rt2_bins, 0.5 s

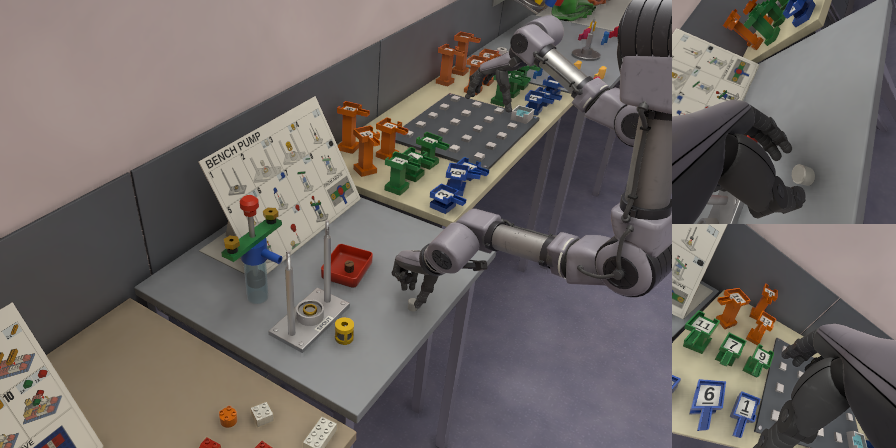R 581 -229 272, 0 0 -100, 100 0 0, 96, tips 15 -12 123, 26 105 124, 5 106 125, -16 106 122, -40 102 103. L 381 260 43, 10 17 -98, -88 48 0, 41, tips 15 -19 125, 23 -74 125, 5 -74 125, -11 -40 66, -27 -38 59. Base. Camera -270 1100 966, 60 -56 -58, -68 -73 1

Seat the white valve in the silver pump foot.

0 128 128 128 128 128 128 0 128 128 128 128 128 128 128 128 128 128 128 128 128 128 128 126 128 119 128 128 128 171 128 123 128 128 132 128 128 131 128 128 128 128 128 128 128 128 128 128
